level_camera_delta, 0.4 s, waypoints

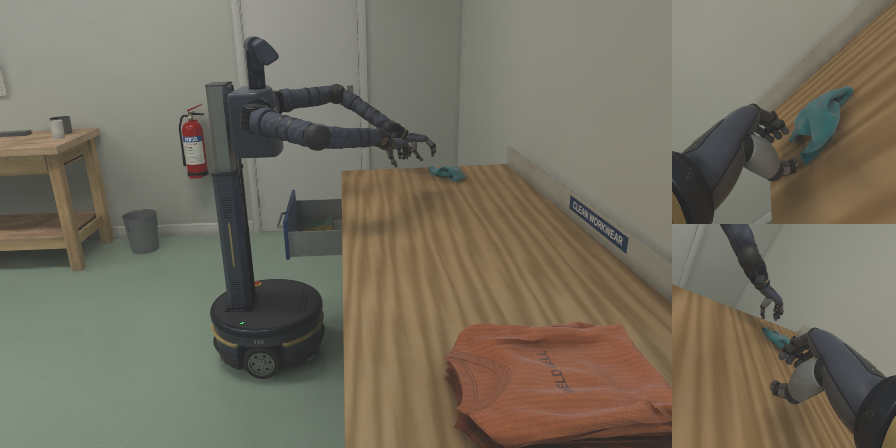R 236 546 2250, 25 90 36, 53 -43 73, 36, tips 15 21 124, 21 72 125, 4 72 125, -13 73 121, -28 74 109. L 403 606 2553, 40 91 -2, -90 40 15, 41, tips 15 -19 124, 21 -75 125, 4 -74 125, -12 -75 122, -28 -77 109. Base. Camera 1490, -2 34 94, 100 4 0

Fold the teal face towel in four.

R500500500t500500500i500500500m500500500r500500500l500500500 L520530500504497509501t500500500i500501500m500500500r500500500l500500500 B500500500
